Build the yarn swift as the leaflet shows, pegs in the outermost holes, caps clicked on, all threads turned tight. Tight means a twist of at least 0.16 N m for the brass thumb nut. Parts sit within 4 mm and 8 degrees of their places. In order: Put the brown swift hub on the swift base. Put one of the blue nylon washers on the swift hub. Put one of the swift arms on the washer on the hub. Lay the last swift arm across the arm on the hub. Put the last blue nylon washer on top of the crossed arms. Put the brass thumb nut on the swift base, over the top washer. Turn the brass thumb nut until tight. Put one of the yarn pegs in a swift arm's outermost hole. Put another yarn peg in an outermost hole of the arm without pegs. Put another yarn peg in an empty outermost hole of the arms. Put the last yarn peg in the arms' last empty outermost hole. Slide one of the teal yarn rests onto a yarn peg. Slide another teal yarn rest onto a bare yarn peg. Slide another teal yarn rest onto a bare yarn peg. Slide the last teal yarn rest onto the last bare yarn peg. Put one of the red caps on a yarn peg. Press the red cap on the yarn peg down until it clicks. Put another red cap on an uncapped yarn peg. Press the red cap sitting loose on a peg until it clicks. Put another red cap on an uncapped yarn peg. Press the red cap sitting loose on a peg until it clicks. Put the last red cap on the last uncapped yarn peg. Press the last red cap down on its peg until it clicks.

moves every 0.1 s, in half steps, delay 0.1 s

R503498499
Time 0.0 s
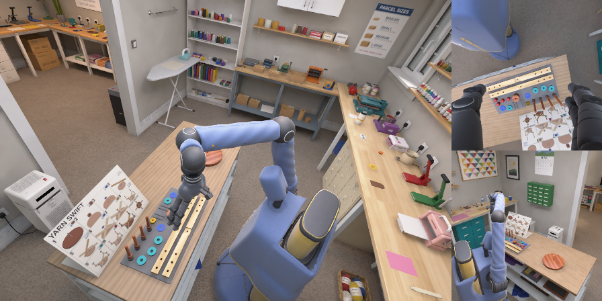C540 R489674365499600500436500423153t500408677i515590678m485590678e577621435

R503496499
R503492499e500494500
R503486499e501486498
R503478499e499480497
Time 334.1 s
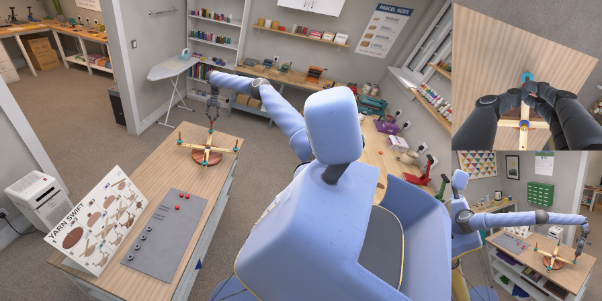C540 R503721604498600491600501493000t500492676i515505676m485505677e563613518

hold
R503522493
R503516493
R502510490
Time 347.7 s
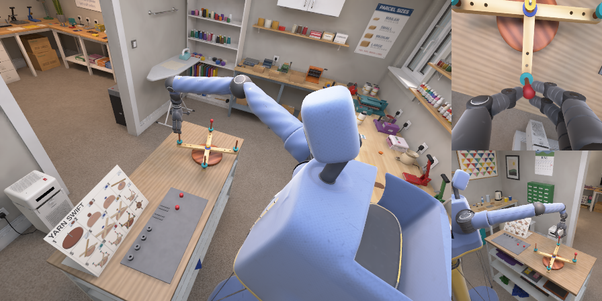C540 R445719552504600496493496400011t500483675i515518677m485515676e536607504

R502504496t500521490i500478490
Rt500520491i500479491m500485494
R500498496i500480491m500486494
Rt500519492m500487495
Rt500518492i500481492
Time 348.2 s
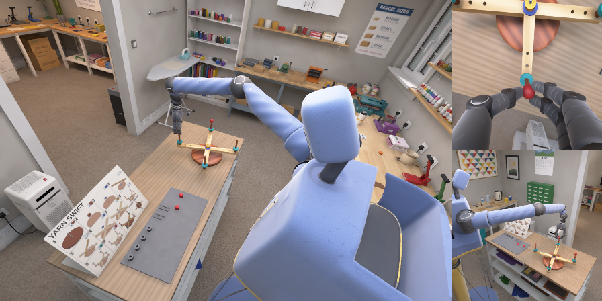C540 R445721552504600496493496400012t500483675i515518677m485515677e536608504

hold
hold
R506496496499500502500t500515494i500484493m500490496
R510496498500500504500t500514495i500485494m500491497
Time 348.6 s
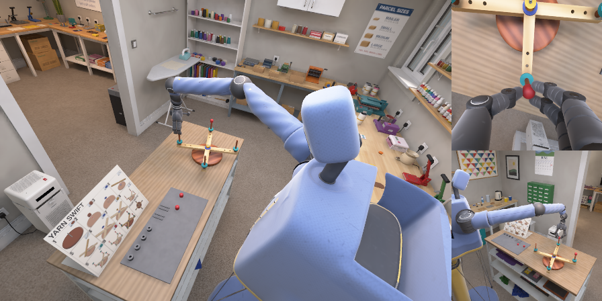C540 R445721552504600496493496400012t500482675i515518677m485515677e536608504

R512496498500500506500t500513495m500492497
R510496498498500506500t500509497i500489496m500494498
R505498498498500504500t500503499i500496499m500498500
Rt500499500i500501500m500501500
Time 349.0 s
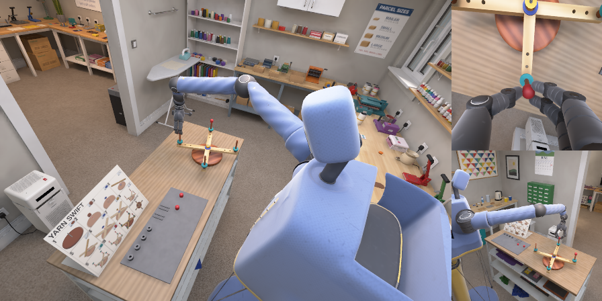C540 R447721552500600495493495400013t500481676i515518677m485516677e542608508

Rt500499500i500502500m500502500
Rt500498500i500503500m500503500
hold
Rt500498499
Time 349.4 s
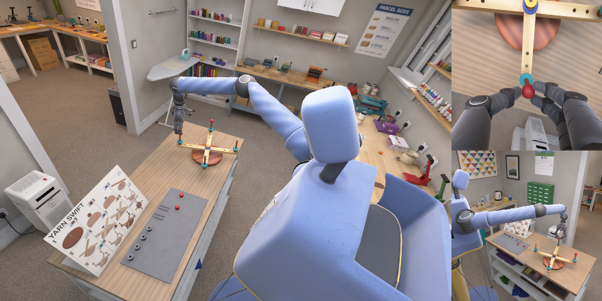C540 R447721552500600495493495400018t500479676i515521677m485518677e542608508

Rt500499499
R502496496t500498500i500501500m500503500
Rt500498501m500504500
Rt500498501i500502501
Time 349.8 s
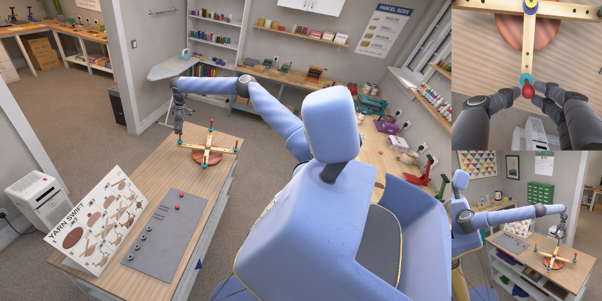C540 R447721552500600495493495400022t500477676i515522677m485521678e543608508

hold
hold
R502492496t500499500
R502486496t500504500i500496500m500497500
R502480496i500495500m500496500
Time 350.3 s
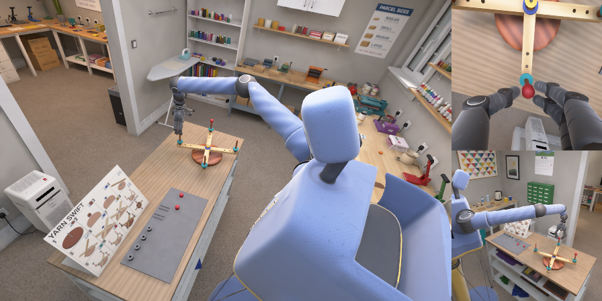C540 R447720552500600495493495400025t500476676i515523678m485523678e543607508

R502478494t500504500i500495500e486494492
R502478494506500500500t500504500i500495500m500496500
R502480496511500500500t500504500i500495500m500496500
R503484497t500504500i500495500m500496500
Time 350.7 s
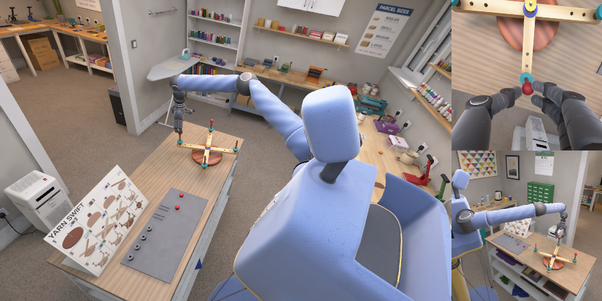C540 R447716552500600498493498400014t500481676i515517678m485518678e545603508

R502488496503500499500t500504500i500495500m500496500
R502494496t500504500i500495500m500496500
Rt500504500i500495500m500496500
R502496496t500504500i500495500m500496500
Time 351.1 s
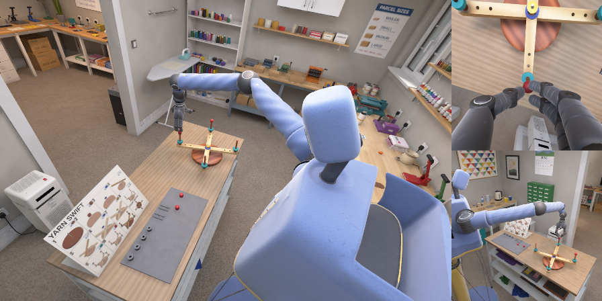C540 R447715552500600500493500400004t500486676i515511678m485514678e545602508

Rt500504501m500496501
Rt500504500m500496500
Rt500501500m500499500
Rt500504498i500496498m500497498
